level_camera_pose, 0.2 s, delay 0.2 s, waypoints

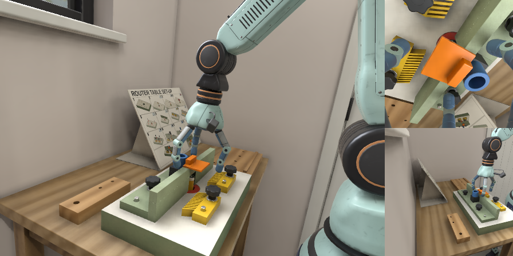R 34 212 548, -7 100 1, -92 -7 39, 101, tips 0 -60 146, 50 29 146, -50 29 146. Base. Camera 312, 2 23 97, 99 -10 0
R508553387493600501408493539101t500500500i500500500m500500500 B500500500

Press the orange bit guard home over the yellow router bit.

R508549387492600502409492540101t500502501i501501500
